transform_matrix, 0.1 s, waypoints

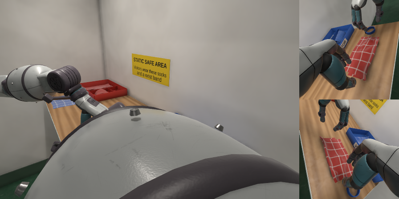R 430 -106 114, 1 1 -100, 72 70 2, 49, tips 21 23 153, 30 93 155, 6 93 155. L 434 129 114, 0 0 -100, -73 68 0, 50, tips 21 -23 153, 30 -93 154, 6 -93 155. Base. Camera 283 -411 477, 54 76 -36, 82 -58 1
right matrix: -0.699 0.715 0.012 0.430 0.715 0.699 0.010 -0.106 -0.001 0.016 -1.000 0.114; gripper: 0.049; thumb: 0.021 0.023 0.153; index: 0.030 0.093 0.155; middle: 0.006 0.093 0.155
left matrix: -0.683 -0.731 0.002 0.434 -0.731 0.683 -0.004 0.129 0.002 -0.004 -1.000 0.114; gripper: 0.050; thumb: 0.021 -0.023 0.153; index: 0.030 -0.093 0.154; middle: 0.006 -0.093 0.155
base: 0.000 0.000 0.000

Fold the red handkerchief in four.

right matrix: -0.711 0.703 -0.005 0.431 0.703 0.711 0.006 -0.107 0.007 0.001 -1.000 0.116; thumb: 0.022 0.023 0.153
left matrix: -0.695 -0.719 -0.007 0.436 -0.719 0.695 -0.002 0.130 0.007 0.004 -1.000 0.115
